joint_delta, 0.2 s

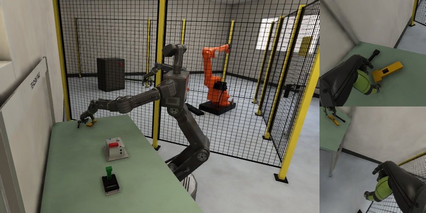R joints 101 98 -85 130 87 -68 19, 365 -358 233, 0 -1 -100, 97 26 0, 40, tips 15 9 124, 15 84 125, 6 43 74, -10 40 66, -21 39 60. L joints 71 44 -84 70 70 -39 38, 642 260 33, 1 -25 -97, -100 -4 0, 36, tips 15 -11 124, 15 -81 125, 6 -44 74, -10 -40 66, -22 -39 59. Torso joints 423. Base. Camera -181 1464 680, 20 -92 -33, -97 -23 5

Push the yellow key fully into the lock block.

R500500500500500500500499t500500500i500500500m500500500r500500499l499500499 L486494500488494515499495t500497500i500505500m500500499r500500500l501500499 B500500500
